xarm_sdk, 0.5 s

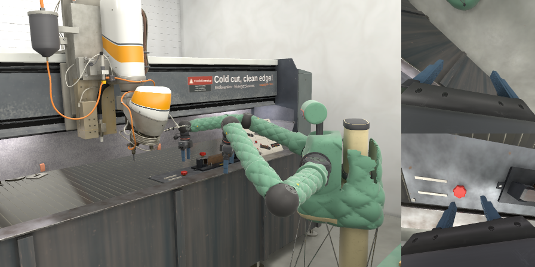R 876 -89 107, -1 0 -100, -14 -99 0, 56. L 479 373 194, 10 -18 -98, 0 98 -18, 110. Base. Camera 90 1971 613, 31 -94 -15, -95 -31 -3
right.set_servo_cartesian([875.6, -89.2, 107.3, 179.9, 0.3, -8.2])
right.set_gripper_position(434)
left.set_servo_cartesian([479.0, 372.6, 193.6, -169.8, 5.5, -179.3])
left.set_gripper_position(850)
base.move(0.0, 0.0, 0.0)

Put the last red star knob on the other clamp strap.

right.set_servo_cartesian([884.2, -63.4, 81.1, 180.0, 0.1, -2.3])
left.set_servo_cartesian([478.8, 372.8, 193.5, -169.7, 5.5, -179.3])
